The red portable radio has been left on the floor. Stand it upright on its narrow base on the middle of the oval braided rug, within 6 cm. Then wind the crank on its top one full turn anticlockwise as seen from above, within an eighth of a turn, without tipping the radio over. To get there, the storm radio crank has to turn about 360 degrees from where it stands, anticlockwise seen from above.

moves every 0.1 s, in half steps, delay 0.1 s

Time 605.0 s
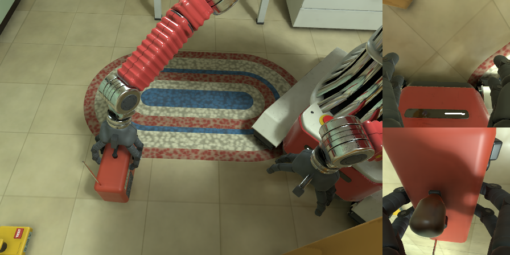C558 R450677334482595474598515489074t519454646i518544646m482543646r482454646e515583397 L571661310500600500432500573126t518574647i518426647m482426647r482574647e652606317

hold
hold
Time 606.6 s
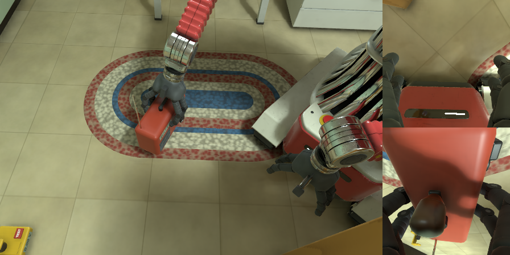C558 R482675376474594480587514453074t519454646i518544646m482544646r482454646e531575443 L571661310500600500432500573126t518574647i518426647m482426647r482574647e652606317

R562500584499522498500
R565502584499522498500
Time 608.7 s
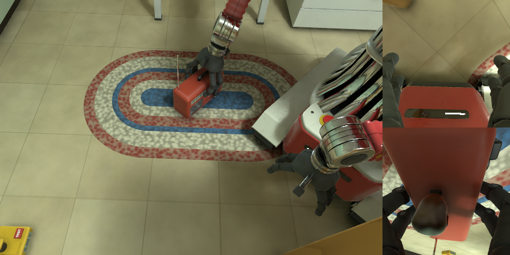C558 R511687415470595487570512429080t519451646i518547647m482546647r482452646e559568464 L571661310500600500432500573126t518574647i518426647m482426647r482574647e652606317

R498450501501502497500t500494500i500507500m500507500r500494500
R497432502502508492500t500491501i500510500m500510500r500490501
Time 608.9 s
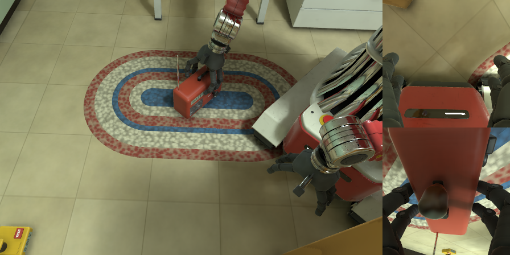C558 R512683415470595487569512429080t519451646i518547647m482547647r482451646e559565466 L571661310500600500432500573126t518574647i518426647m482426647r482574647e652606317

R498426504503514486500t500491501i500511500m500511500r500489500e467430526
R503426515506520480500t500491501i500511500m500511500r500490500e458422523
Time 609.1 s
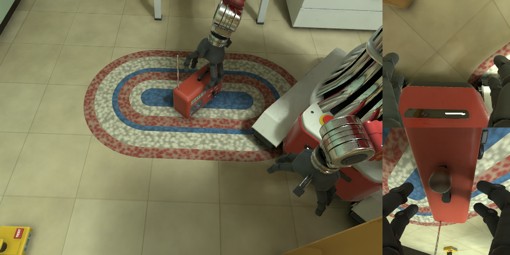C558 R511675415473595488568511427091t519446646i518552647m482552647r482446647e556559469 L571661310500600500432500573126t518574647i518426647m482426647r482574647e652606317

R508434531506522477500t500491500i500511500m500511500r500490500e454418518
R517466551505522475500t500490500i500511500m500511500r500489500e463428513
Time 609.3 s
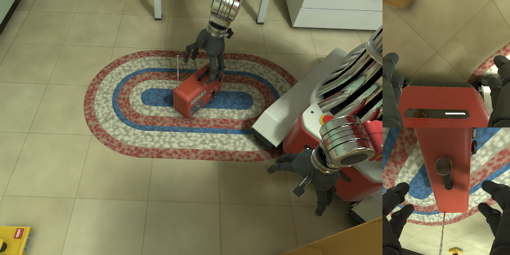C558 R512667417478597492563507423103t519440647i518559647m482559647r482439647e552551471 L571661310500600500432500573126t518574647i518426647m482426647r482574647e652606317

R522494567505522475500t500489500i500511500m500511500r500490500
R520510566506518480500i500508500m500508500
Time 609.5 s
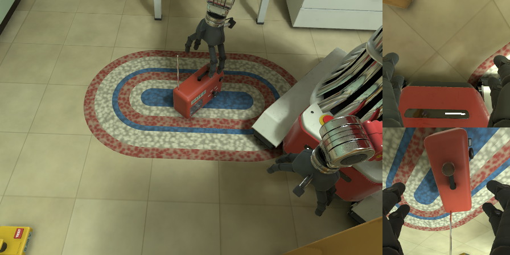C558 R514662422486599495557504418117t519433647i518566647m482566647r482432647e548543472 L571661310500600500432500573126t518574647i518426647m482426647r482574647e652606317

R516510554505514485500
R513510542504510488500i500501500m500501500
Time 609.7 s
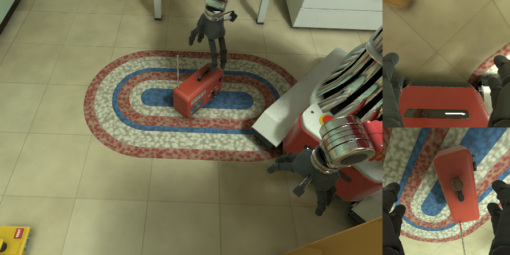C558 R516662429494600498551501414126t519426647i518573647m482573647r482427647e545539472 L571661310500600500432500573126t518574647i518426647m482426647r482574647e652606317

R508510531502508492500
R503506515
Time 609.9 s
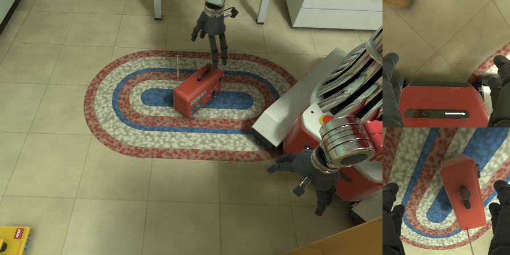C558 R518663434498600499548500412126t519426647i518574647m482574647r482426647e543537472 L571661310500600500432500573126t518574647i518426647m482426647r482574647e652606317

hold
R500504500502500499500
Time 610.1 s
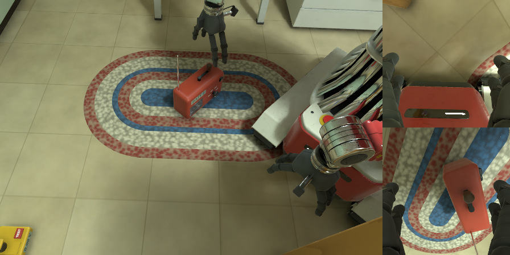C558 R519663436500600499546499411126t519426647i518574647m482574647r482426647e543536472 L571661310500600500432500573126t518574647i518426647m482426647r482574647e652606317

hold
hold
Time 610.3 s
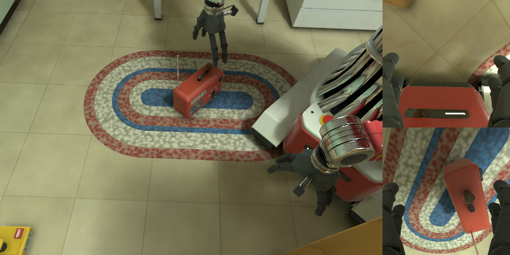C558 R519663436500600500546500411126t519426647i518574647m482574647r482426647e543536472 L571661310500600500432500573126t518574647i518426647m482426647r482574647e652606317

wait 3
R500506500
hold
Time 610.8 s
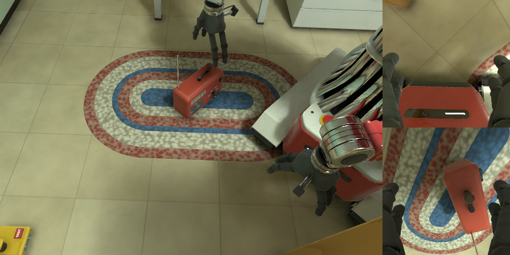C558 R519663436500600500546500411126t519426647i518574647m482574647r482426647e543536472 L571661310500600500432500573126t518574647i518426647m482426647r482574647e652606317

hold
hold
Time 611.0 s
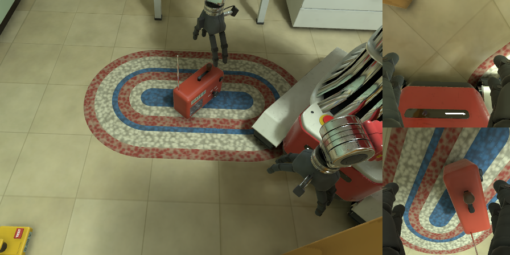C558 R519663436500600500546500411126t519426647i518574647m482574647r482426647e543536472 L571661310500600500432500573126t518574647i518426647m482426647r482574647e652606317

R498520501
R496538501
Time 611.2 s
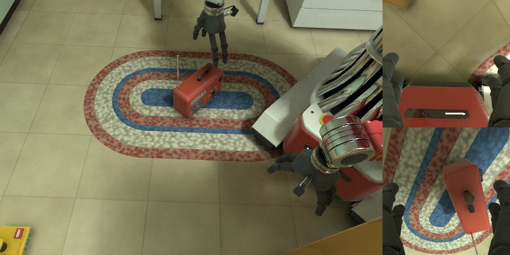C558 R519663436500600500546500411126t519426647i518574647m482574647r482426647e543536472 L571661310500600500432500573126t518574647i518426647m482426647r482574647e652606317

R496546498
R497540499499498498500
